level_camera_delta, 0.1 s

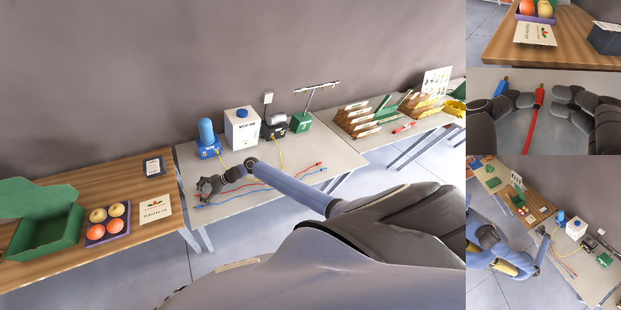R -196 867 453, -79 60 -12, -22 -10 97, 22, tips 0 -23 159, 15 22 160, -15 22 160. Base. Head -24 49. Camera 889, 0 76 65, 100 0 0

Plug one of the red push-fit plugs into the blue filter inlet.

R498500506502501501499t500500501i500500500m500501500 B500500500
